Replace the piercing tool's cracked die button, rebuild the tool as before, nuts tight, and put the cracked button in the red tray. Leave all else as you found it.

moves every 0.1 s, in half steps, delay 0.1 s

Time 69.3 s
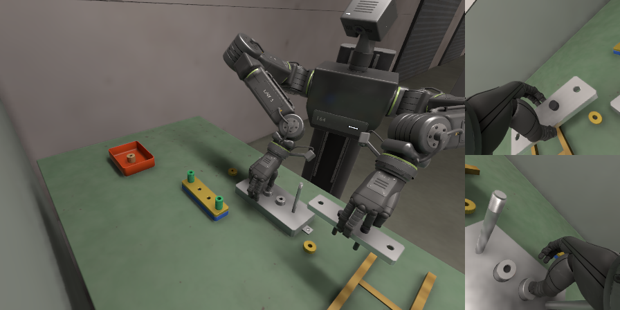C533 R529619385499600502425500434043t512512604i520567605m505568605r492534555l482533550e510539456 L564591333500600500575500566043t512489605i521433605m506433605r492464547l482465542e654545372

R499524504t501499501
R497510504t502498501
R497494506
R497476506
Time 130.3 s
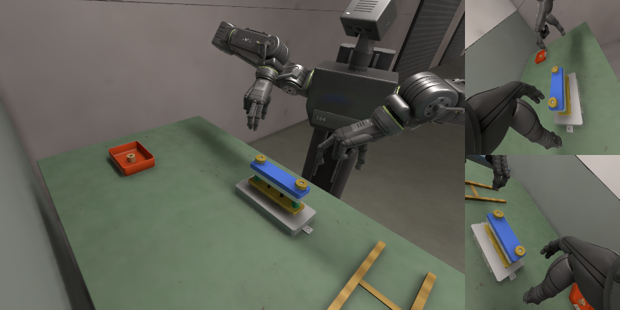C533 R524578417500600500455500411071t512497605i520581606m505580605r491534555l482532550e498535504 L567578368500600500597500475070t513502605i520420605m506420605r491466555l482467550e661547371

done
